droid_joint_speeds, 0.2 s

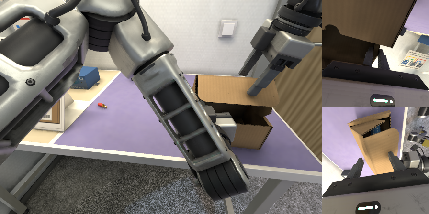R joints 119 26 -99 78 -64 83 -50, 515 -73 197, 15 25 -96, -96 -18 -20, 72. L joints 121 -7 -129 117 -137 108 -31, 475 38 122, 96 28 -6, -29 95 -8, 16. Torso joints 306. Base. Head 18 34. Camera 124 28 347, 78 26 -56, 31 -95 0

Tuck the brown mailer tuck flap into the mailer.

[-0.02, -0.03, -0.01, 0.00, 0.00, -0.01, 0.03, 0.35, 0.17, -0.22, 0.04, 0.16, 0.32, 0.07, 0.26, 0.86, 0.000, 0.000, 0.000, 0.00, 0.00, 0.00]
